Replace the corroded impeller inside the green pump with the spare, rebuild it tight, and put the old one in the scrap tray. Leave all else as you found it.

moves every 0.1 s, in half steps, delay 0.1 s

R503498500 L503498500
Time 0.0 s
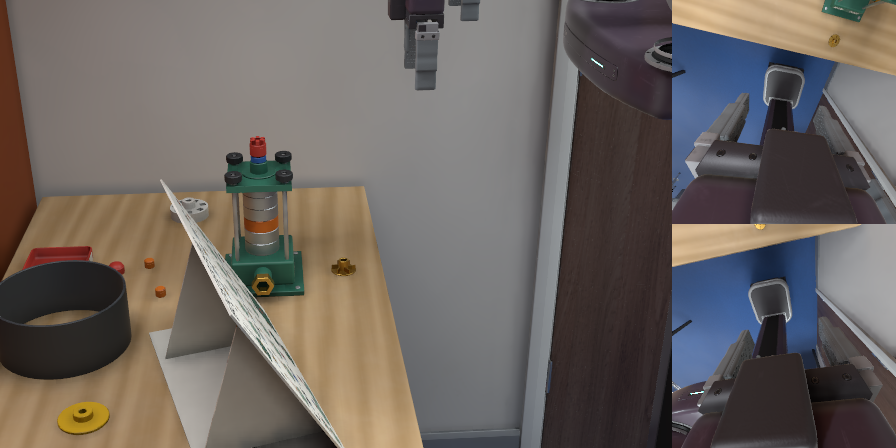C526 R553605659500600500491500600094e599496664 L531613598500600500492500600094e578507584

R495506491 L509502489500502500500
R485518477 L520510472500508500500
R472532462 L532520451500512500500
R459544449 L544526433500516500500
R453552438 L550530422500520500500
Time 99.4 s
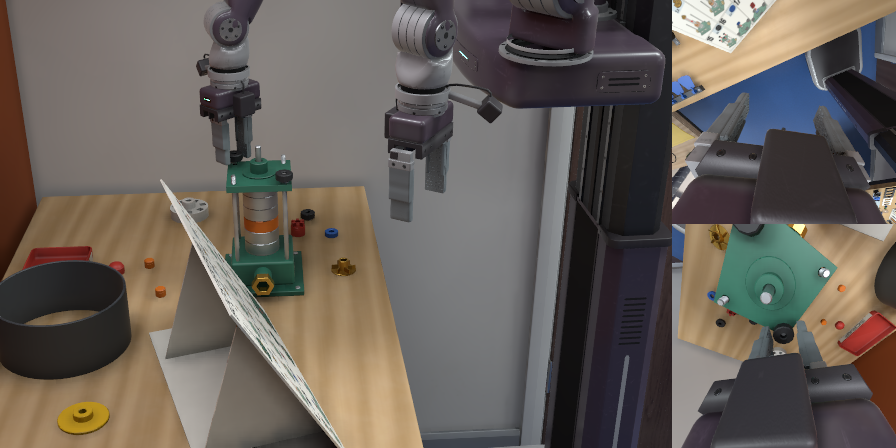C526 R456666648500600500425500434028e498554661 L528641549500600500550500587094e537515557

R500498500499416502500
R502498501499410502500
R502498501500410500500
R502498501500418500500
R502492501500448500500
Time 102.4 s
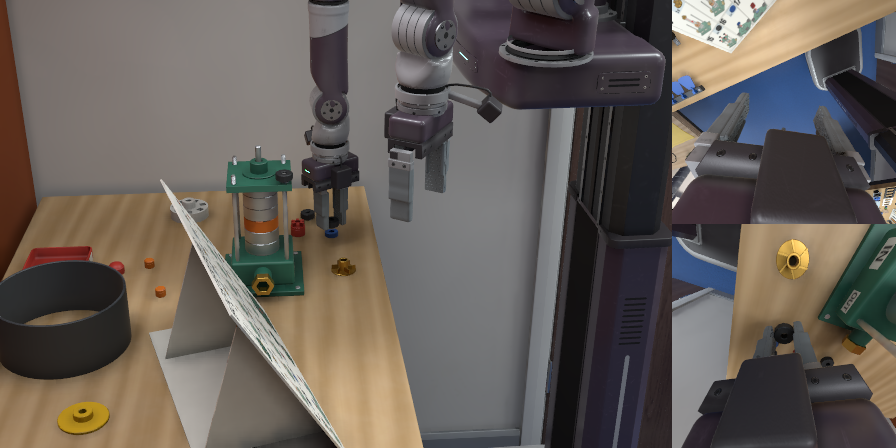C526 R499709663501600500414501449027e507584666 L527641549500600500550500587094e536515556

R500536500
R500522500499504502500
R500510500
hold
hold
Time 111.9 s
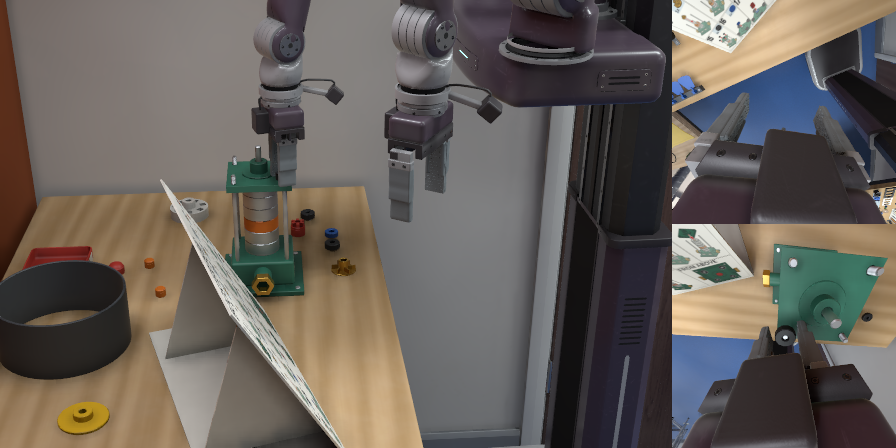C526 R478667628500600500486500599037e503545643 L528641549500600500550500587094e536515556

R502498504498612499500
R500498503498610499500
R502498501500612500500
R502498501500610500500
R502498501499610502500
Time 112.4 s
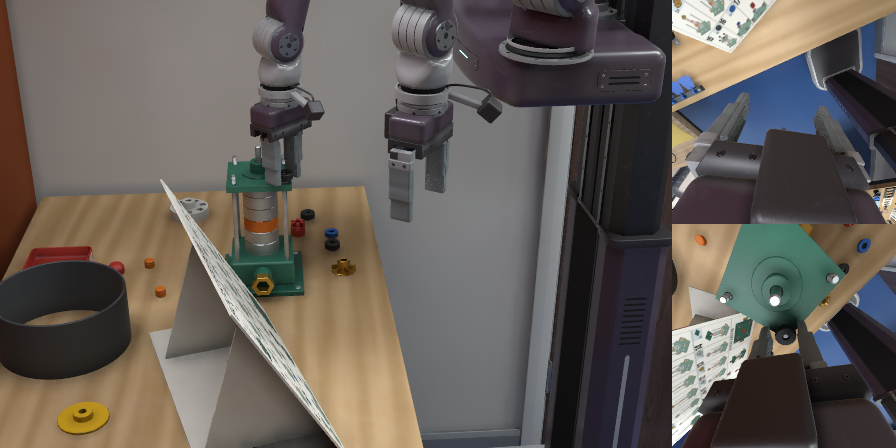C526 R478667628500600500578499562037e503546643 L527641549500600500550500587094e536515556

R502498501499612502500
R503498503500612500500e494498495 Le502500501
R503498503500610500500
R502500504500610500500
R502500501500596500463
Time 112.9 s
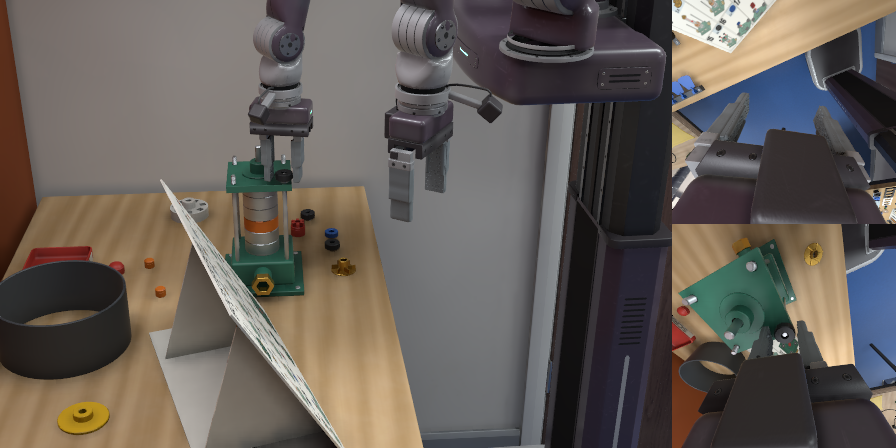C526 R479667628500600500594500465037e503545643 L528641549500600500550500587094e536515556

R502498501500518500500
R503498503500438500500
R500498503499396502500
R500498503499388502500
R500498503500388500500
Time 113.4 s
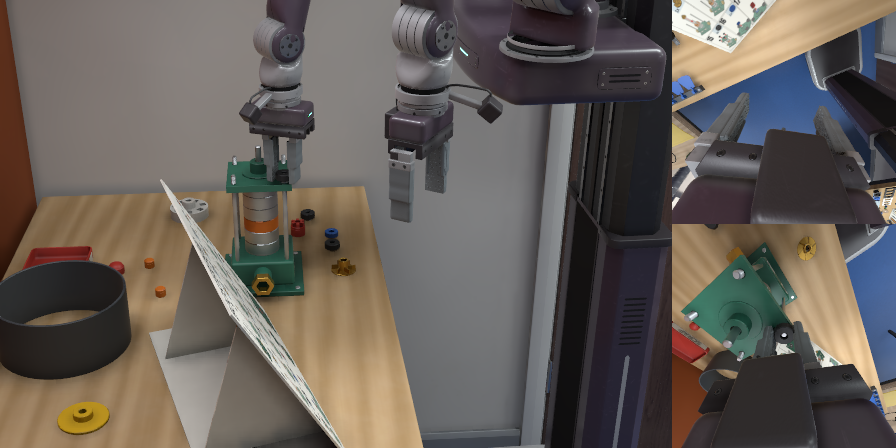C526 R479667628500600500599500488028e503545643 L528641549500600500550500587094e536515556

R499498504502388501500
R499498504499388502500
R497498503499388502500
R497498503500390503500
R496498502500390503500
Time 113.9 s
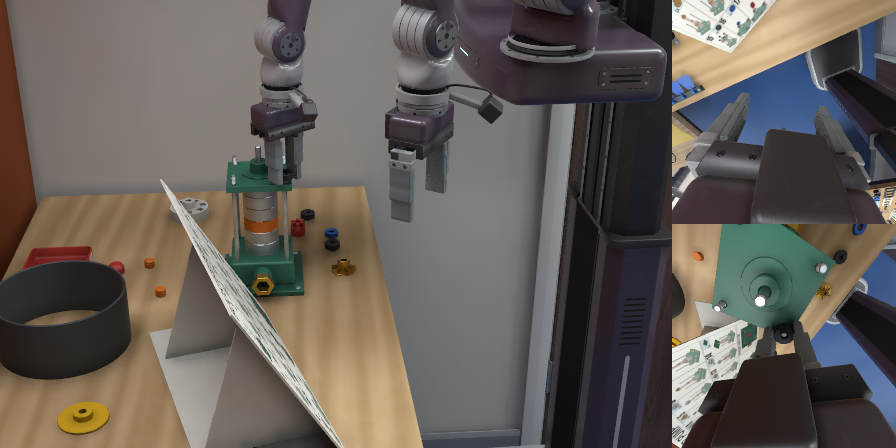C526 R479667628501600500561500579028e503545643 L528641549500600500550500587094e536515556

R496498502499388502500
R496498502499388502500
R496498499499388502500
R496498499499388502500
R496498499499390502500
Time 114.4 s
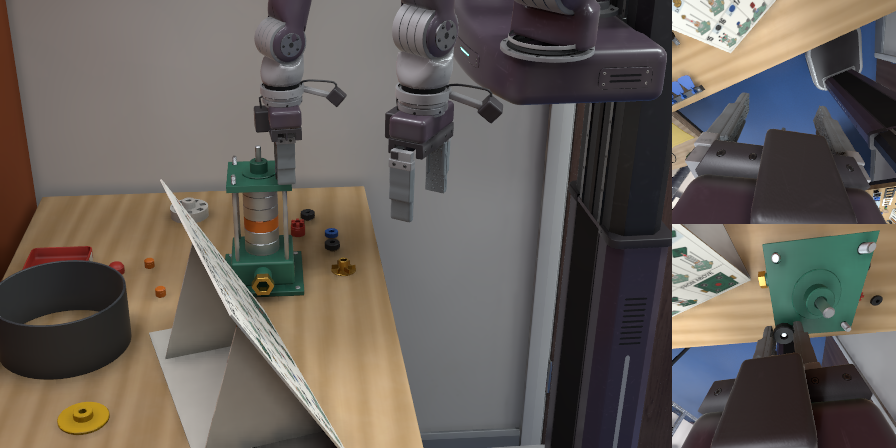C526 R479667628501600500464500593028e503545643 L528641549500600500550500587094e536515556

R496498499499388502500
R497498497499388502500
R497498497499388502500
R498498496499390502500
R498498496497390500500
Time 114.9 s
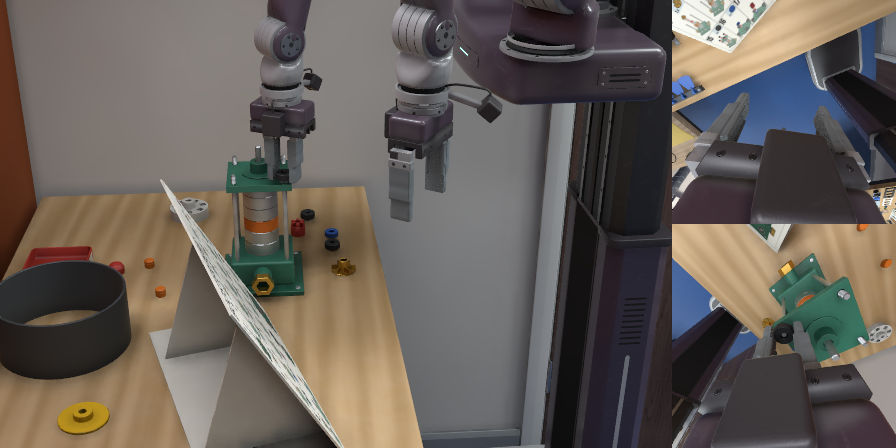C526 R479667629500600501402500517028e503545643 L527641549500600500550500587094e536515556

R498498496497388500500
R500498497499388502500
R501498496499388502500
R501498496499390502500
R503498497499388502500
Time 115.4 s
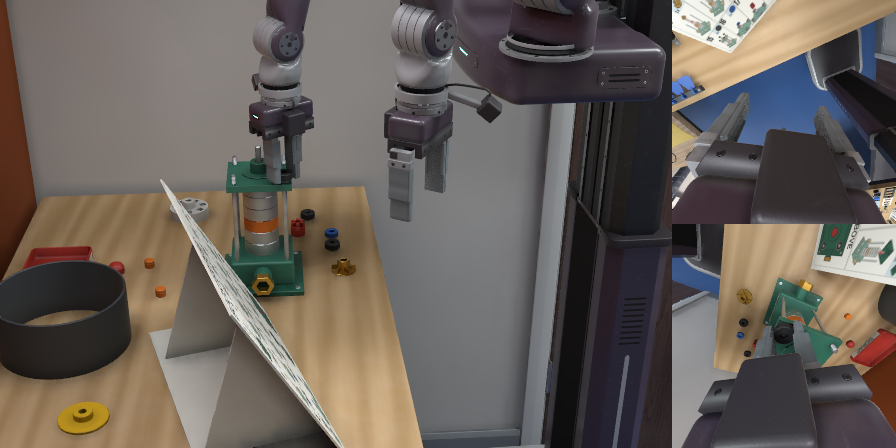C526 R478667629501600500434501425028e503545643 L527641549500600500550500587094e536515556

R503498497499388502500
R501498498499388502500
R503498500499394502500
R503498500499434502500
R503498500500476500500
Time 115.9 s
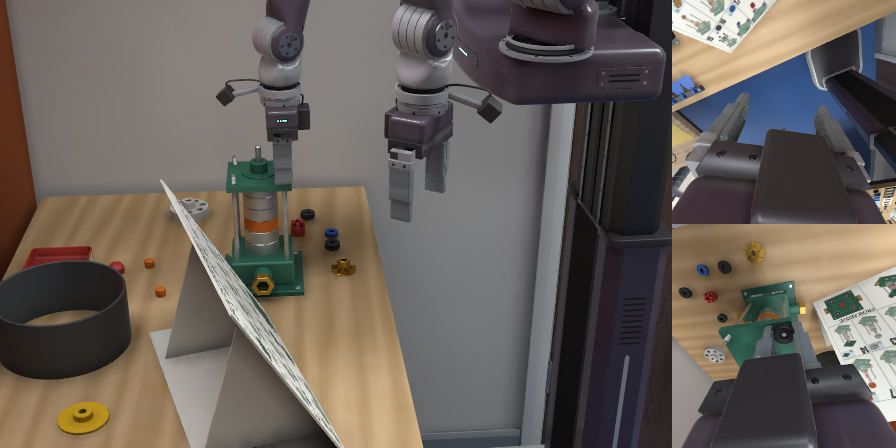C526 R478667628500600501525501403028e504545643 L528641549500600500550500587094e536515556

hold
hold
R503498500500546500510
R503498500500592500509
R503498500498610499500
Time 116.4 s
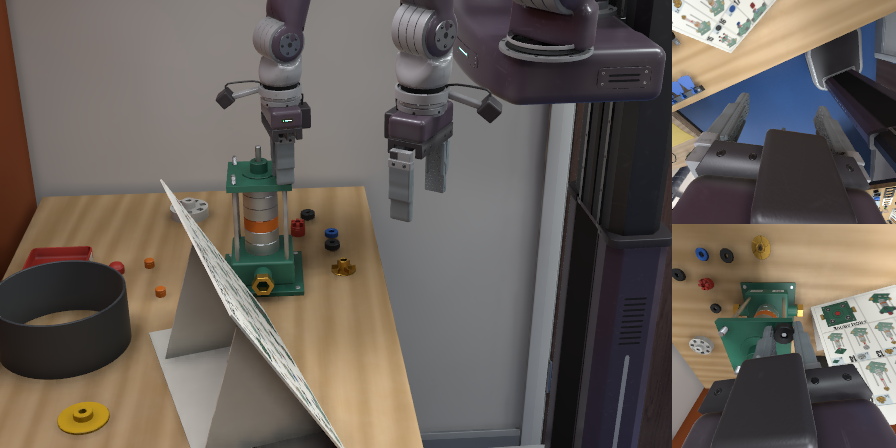C526 R478667628500600501508501400037e504546643 L527641549500600500550500587094e536515556

R503498503500612500500
R502498504500612500500
R500498503500612500500
R500498503500612500500
R503498503500610500500
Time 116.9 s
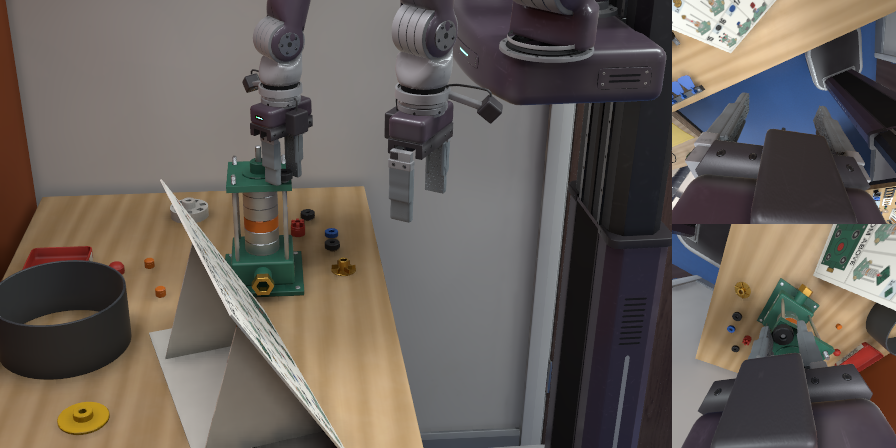C526 R478666628500600500418500442037e504546644 L528641549500600500550500587094e536515556

R503498503500612500500
R502500501500612500500
R502500501500610500500
R503498503500610500500
R502498501498610499500
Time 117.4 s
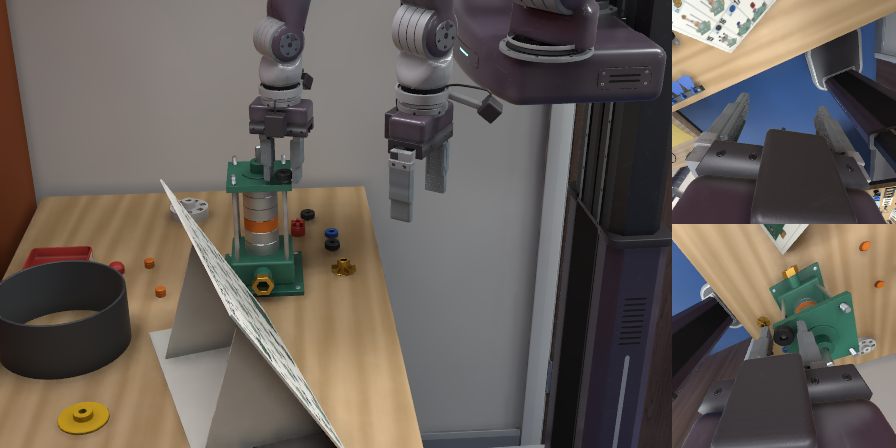C526 R478667628500600500409500540037e504546644 L528641549500600500550500587094e536515556

R502498501498610499500
R500498503500612500500
R502498504500612500500
R503498503500610500500
R503498503500610500500
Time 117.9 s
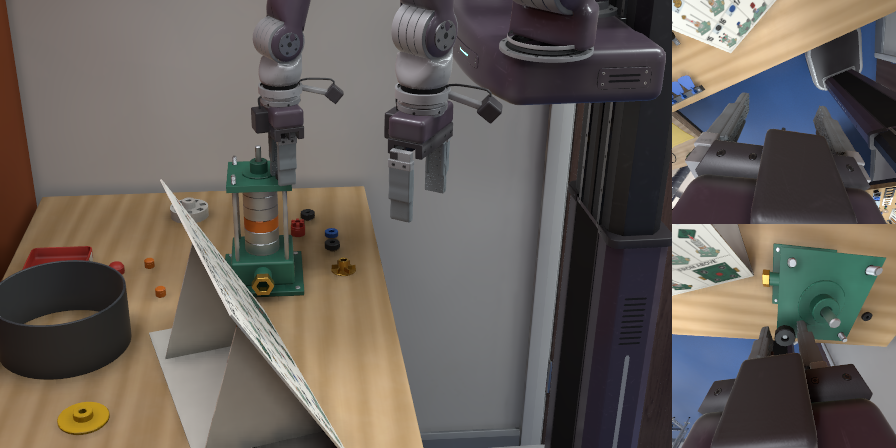C526 R478667628500600500487500599037e504546644 L528641549500600500550500587094e536515556

R502498501500610500500
R502498501499612502500
R502498501499612502500
R503498503500610500500
R503498503498610499500
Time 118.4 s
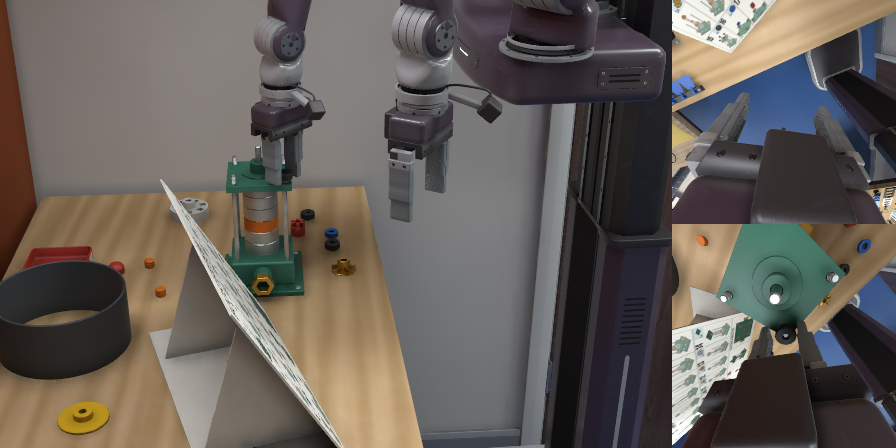C526 R478666628500600500578500562037e504546644 L528641549500600500550500587094e536515556

R500498503500610500500
R500498503500610500500
R502500501500612500500
R502498501499612502500
R503498503499596502463
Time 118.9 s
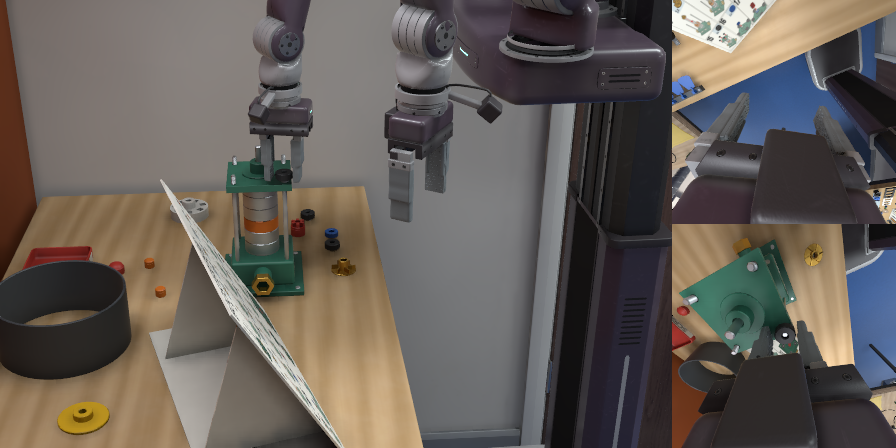C526 R478667628500600500594500465037e504546644 L528641549500600500550500587094e536515556

R503498503500520500500
R503500503500438500500
R500498503500396500500
R500498503500388500500
R500500503500388500500
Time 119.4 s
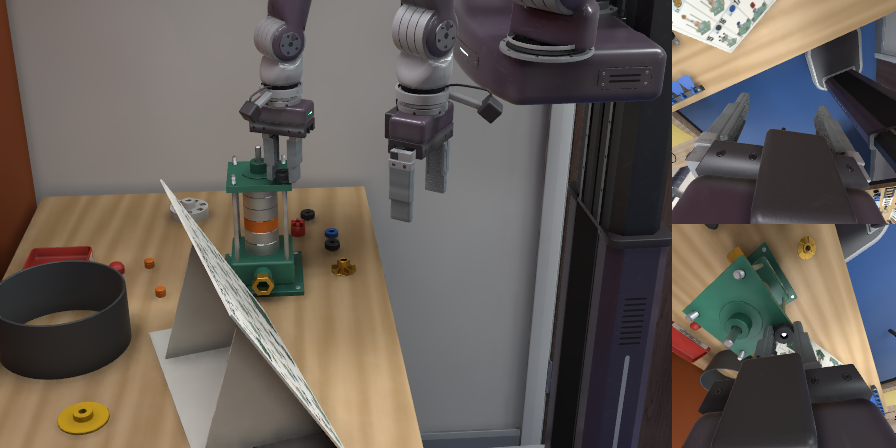C526 R479666628500600500599500488027e504546644 L528641549500600500550500587094e536515556

R500500503500388500500
R497500503500388500500
R497500503500388500500e494496498 Le502500501
R497500503499388502500
R497500503499388502500
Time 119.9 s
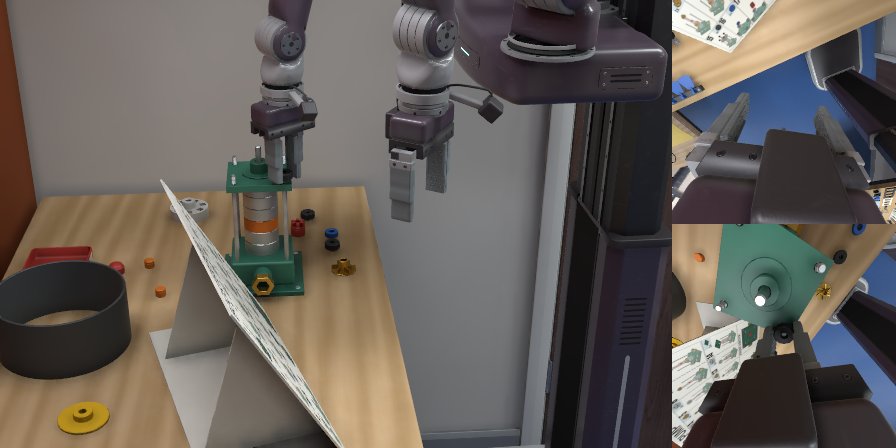C526 R479666628500600500562500579027e504545644 L528641549500600500550500587094e536515556

R496498502500388503500
R497498500500388503500
R497498500500388503500
R496498499499388502500
R496498499499390502500
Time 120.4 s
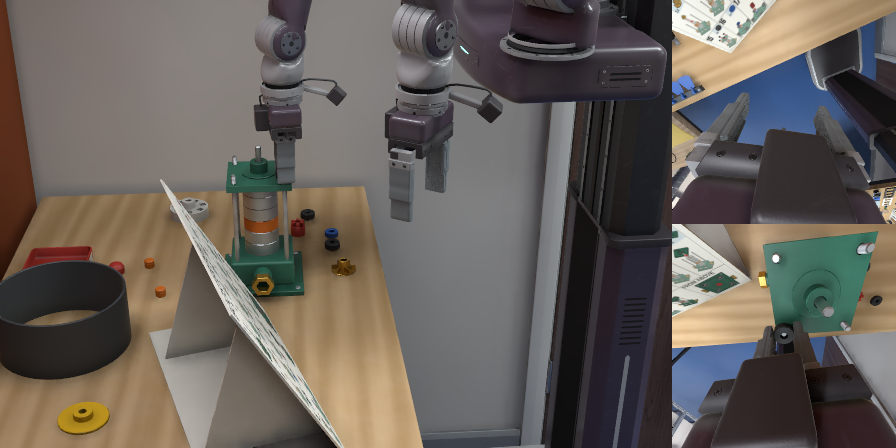C526 R479666628500600500464500593027e504545644 L528641549500600500550500587094e536515556

R496498499499390502500
R497498497499388502500
R497498497499388502500
R497498497499390502500
R498498496499388502500
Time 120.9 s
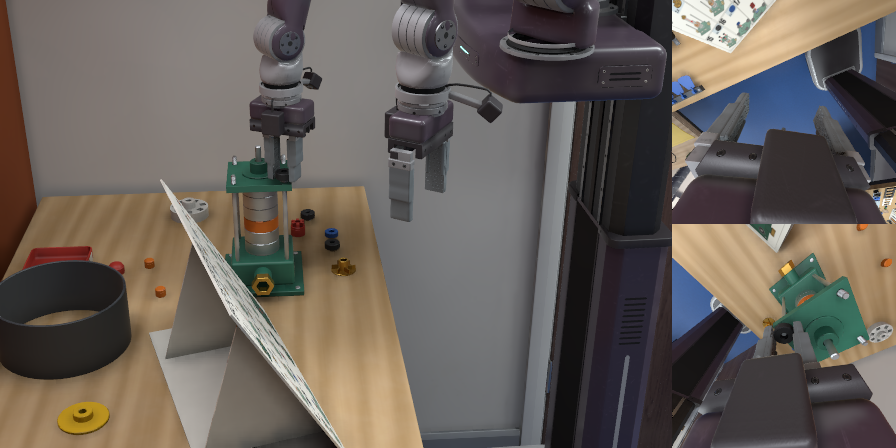C526 R479666629501600501401501517027e504545644 L528641549500600500550500587094e536515556

R500498497499388502500
R500498497497388500500
R500498497497390500500
R501498498499388502500
R501498498499386502500
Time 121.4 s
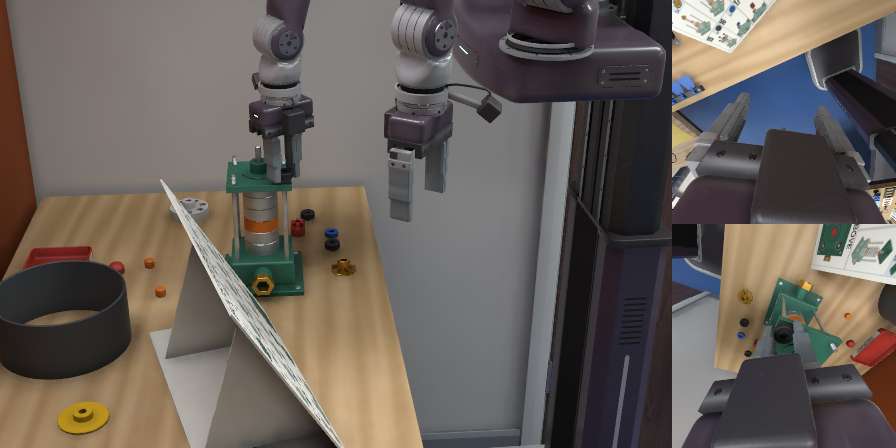C526 R478666628501600500434501425027e504545644 L527641549500600500550500587094e537515556

R501498498499388502500
R501498498499388502500
R503498500499396502500
R503500500499436502500
hold
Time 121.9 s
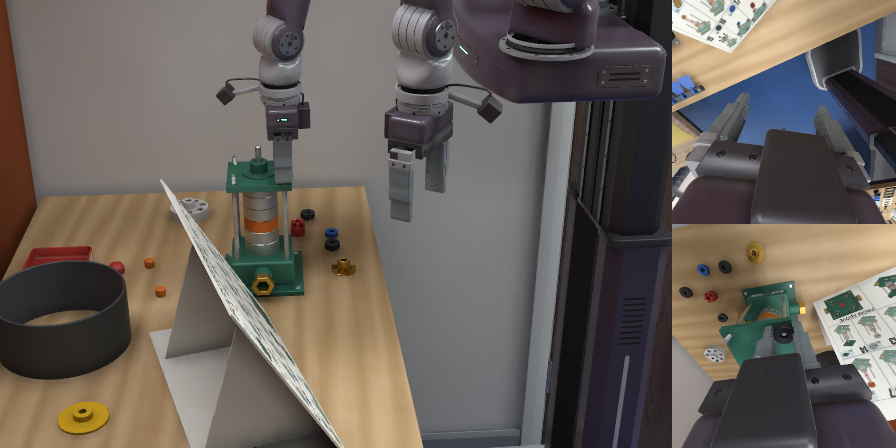C526 R478666628500600501525501403027e504545644 L528641549500600500550500587094e537515556

R503500500498496499500
hold
hold
R502500501500546500510
R502500501500592500509
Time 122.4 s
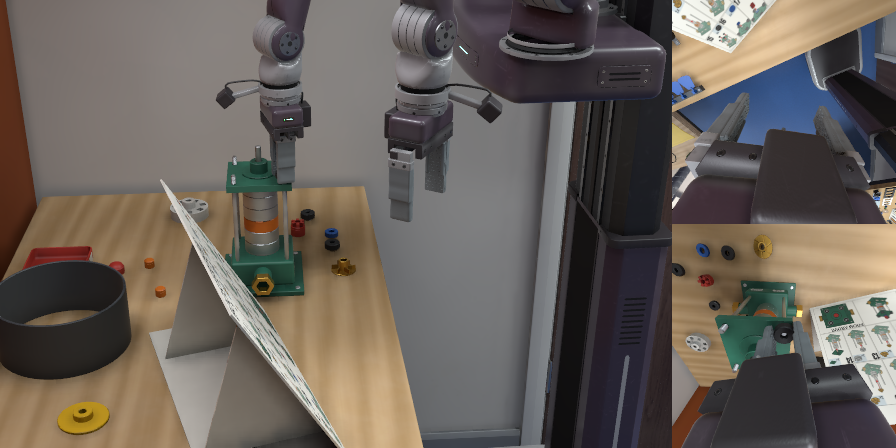C526 R478666628500600501526501404027e504546644 L528641549500600500550500587094e537515556

R503498500497612500500
R502498501497614500500
R502498504500612500500
R502498504501610498500
R502498501500610500500
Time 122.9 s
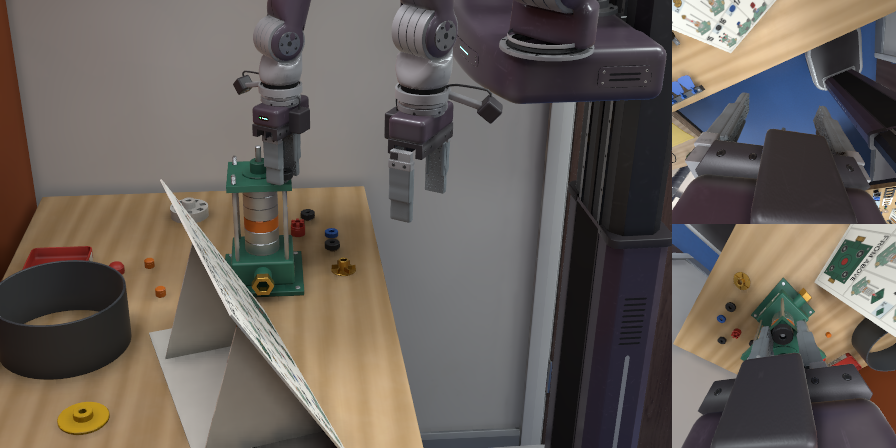C526 R478666628500600500432500427036e504546644 L528641549500600500550500587094e537515556

R502498501500612500500
R503498503500610500500
R503498503498610499500
R502498501498610499500
R502498501500610500500
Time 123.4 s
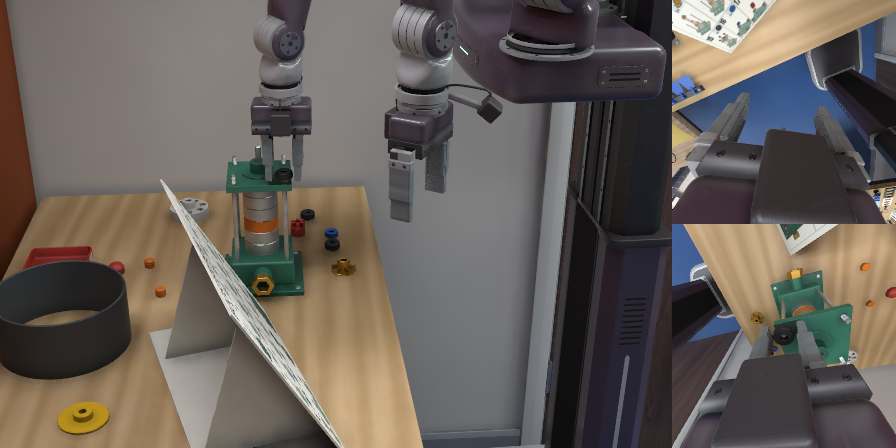C526 R479666628500600500402500520036e504546644 L528641549500600500550500587094e537515556

R502500501500612500500
R502500501500610500500
R500498503500612500500
R503498503500610500500
R503498503498610499500
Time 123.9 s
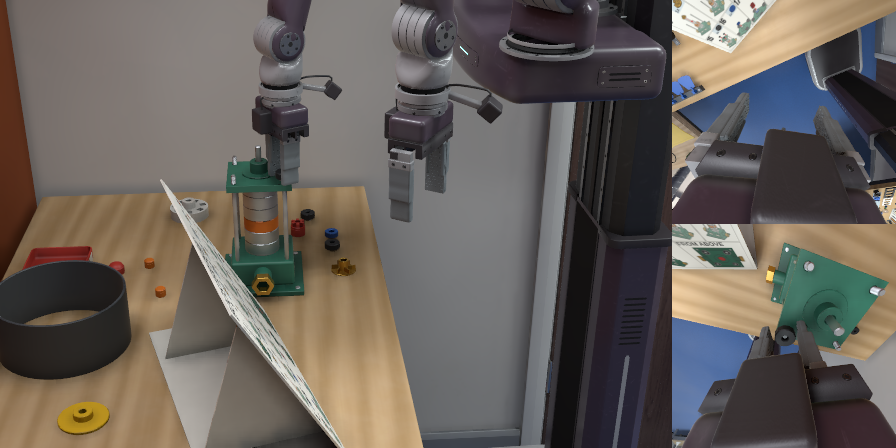C526 R478666628500600500467500594036e505546644 L528641549500600500550500587094e537515556

R502498501498612499500
R500498503500612500500
R503498503500610500500
R503498503499610502500
R503498503500610500500
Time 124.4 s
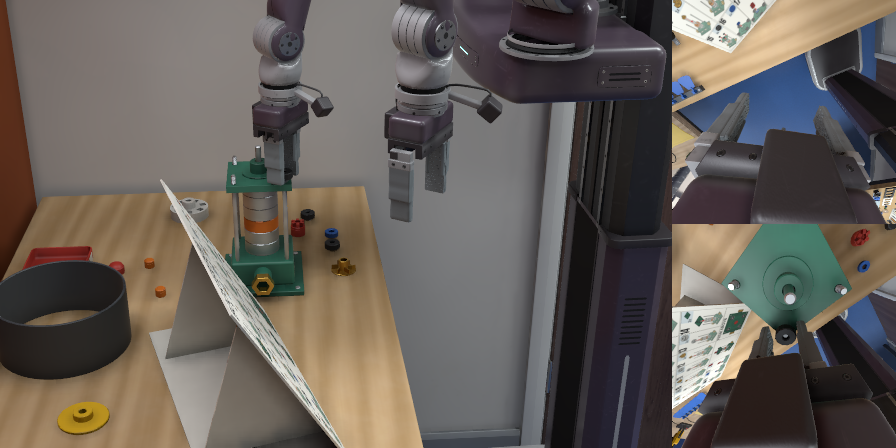C526 R478666628500600500564500577036e505546644 L527641549500600500550500587094e537515556

R503498503500610500500
R502500501500610500500
R502500501500612500500
R502498504500612500500
R500498503499610502500
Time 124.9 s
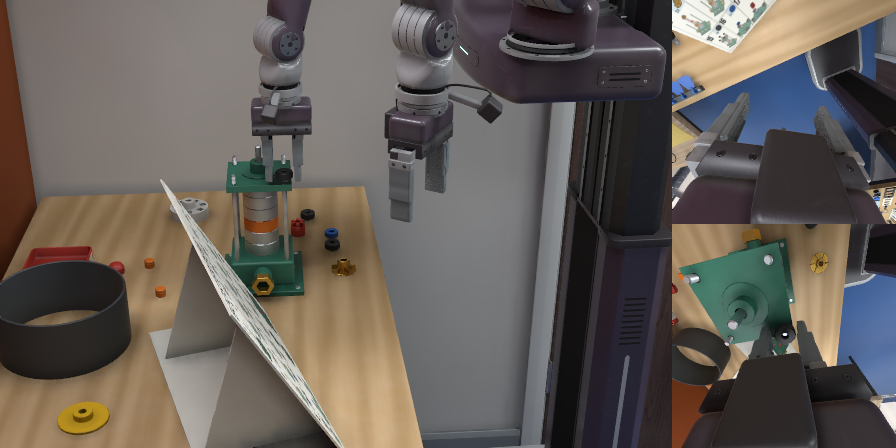C526 R479666628500600501599500485036e505546644 L528641549500600500550500587094e537515556

R502498501499596502464
R502498501500520500500
R502498501500438500500
R500498503500396500500
R500498503500386500500
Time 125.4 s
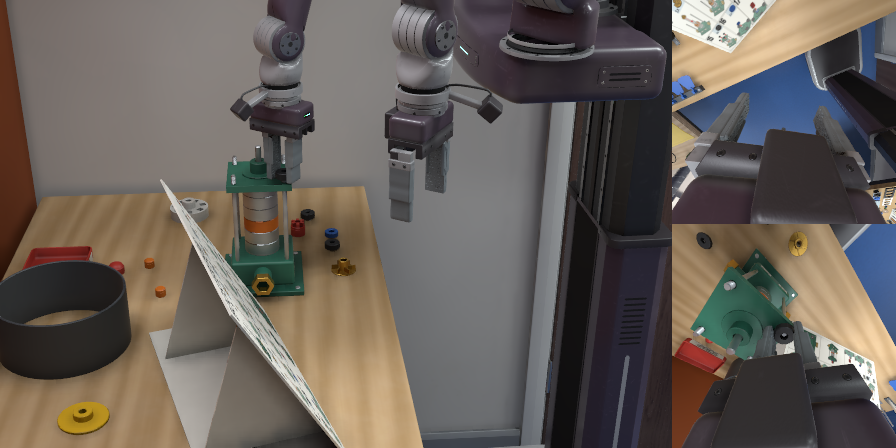C526 R479666628500600500594500467028e505546644 L528641549500600500550500587094e537515556

R500498503499388502500
R500498503499388502500
R499498502499388502500
R499498502499388502500
R499498502499390502500
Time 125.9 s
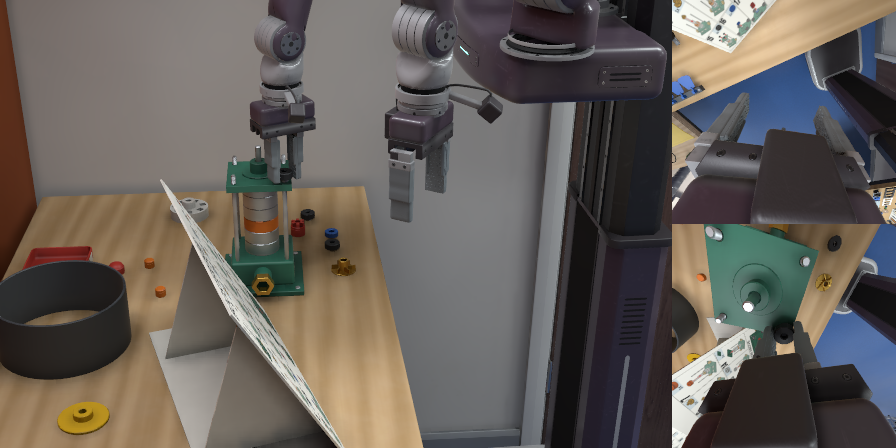C526 R479666628500600500576500565028e505546644 L528641549500600500550500587094e537515556

R497498500499388502500
R497498500499388502500
R497498500499388502500
R497498500499388502500
R497498500499388502500
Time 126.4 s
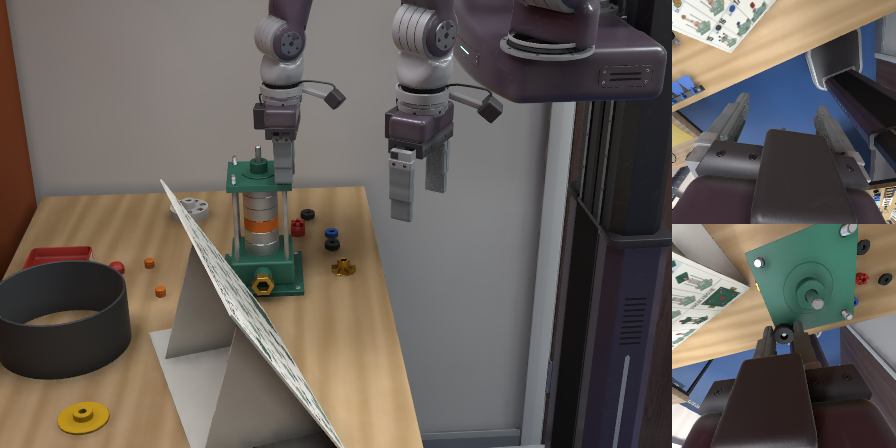C526 R479666628500600500484500599028e505546644 L528641549500600500550500587094e536515556

R497498500499388502500
R497498497499388502500
R497498497499388502500
R497498497499388502500
R498498499499388502500
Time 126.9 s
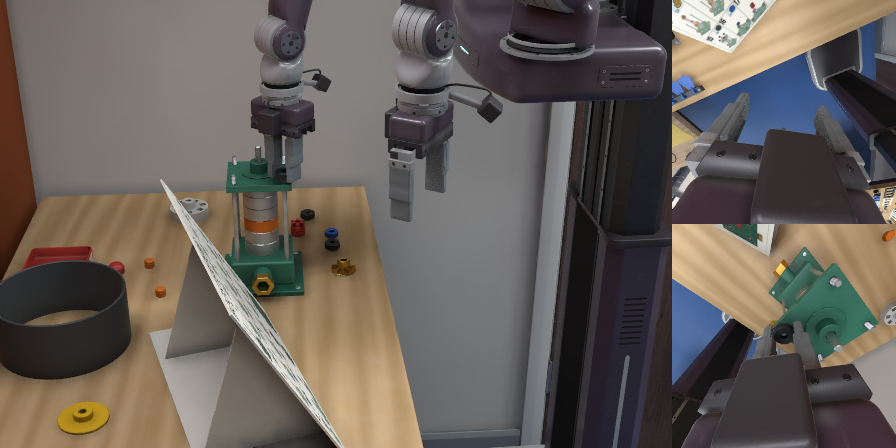C526 R479666629500600500407500537028e505546644 L528641549500600500550500587094e536515556

R500498497499388502500
R500498497499388502500
R500498497499390502500
R500498497500388500500
R501498498500388500500
